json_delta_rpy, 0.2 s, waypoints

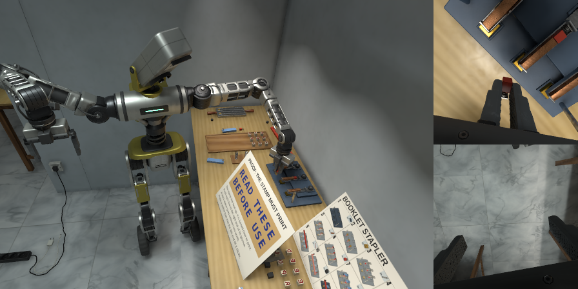R 317 -340 421, 0 0 -100, 0 100 0, 110. L 306 545 98, 0 0 -100, 90 43 0, 12. Base. Camera 1100 -70 1009, -73 26 -63, 31 95 4

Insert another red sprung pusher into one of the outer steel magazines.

{"left": {"position": {"x": 11.3, "y": 10.1, "z": 1.0}, "rotation": {"roll": 0.0, "pitch": 0.0, "yaw": 19.0}, "grip": 0.07}}
